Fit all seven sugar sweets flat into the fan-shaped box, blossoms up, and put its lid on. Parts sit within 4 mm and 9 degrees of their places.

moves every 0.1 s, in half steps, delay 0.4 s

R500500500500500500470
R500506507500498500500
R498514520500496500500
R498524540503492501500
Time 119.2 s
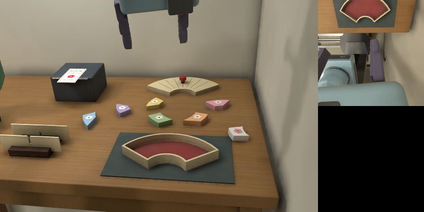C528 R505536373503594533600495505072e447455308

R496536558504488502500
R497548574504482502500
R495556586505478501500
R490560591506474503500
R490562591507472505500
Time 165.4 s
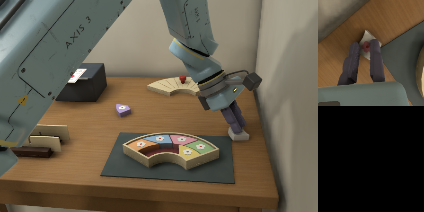C528 R537594399546584473449500414018e495495357

R495506524501468502500e505498493
R493504525500466500500e505498493
R492502523500468500500
R492498523502468499500
R492498523502468499500
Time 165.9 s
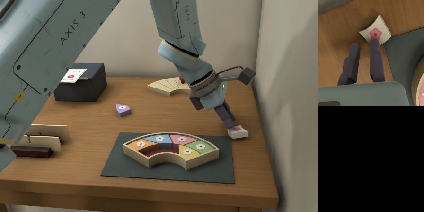C528 R534595405552585486474500403018e493493357

R491500524500468500500
R491500524500468500500
R493498520500472500500
R495498515501478502524
R496490509499494503500
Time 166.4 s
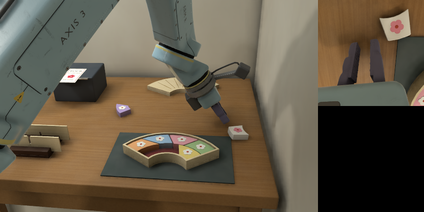C528 R532595412553584504508500400018e494492356

R498478501499516503500
R499472494498542504500
R497476488495562507500e496508514
R493482483495570512500
R491490477495568512500
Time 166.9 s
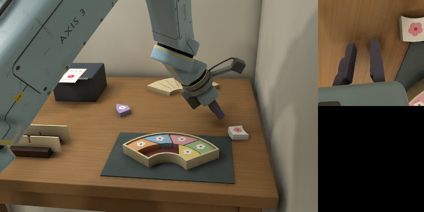C528 R530594417551585514528500404029e494491354

R489498481496556509500
R492506486500542507500
R496506493500522504500
hold
hold
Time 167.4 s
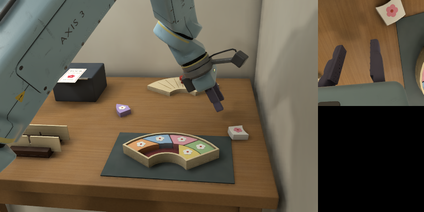C528 R529589413544589485475496403042e492493358

hold
R508496486500504496500
R515494470500508493500
R521494453498514489500
R526498445498518485500
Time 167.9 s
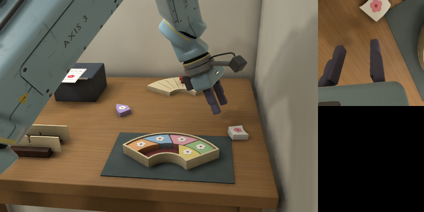C528 R527589411537590477457495410042e493495359

R523502456498516485500
R514506469497510490500
R505504485498504497500
hold
R500500500
